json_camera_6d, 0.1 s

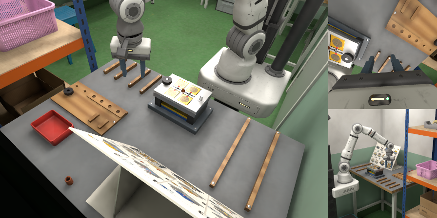R -100 -120 670, -4 61 79, -100 -5 -2, 48. Camera 545, 6 -67 -74
{"arm": {"position": [-0.100, -0.120, 0.670], "rotation": [-0.034, 0.794, -0.607, -0.998, -0.054, -0.015], "gripper": 0.048}}

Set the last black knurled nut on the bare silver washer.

{"arm": {"position": [-0.152, -0.121, 0.673], "rotation": [0.217, 0.808, -0.548, -0.973, 0.131, -0.192], "gripper": 0.048}}
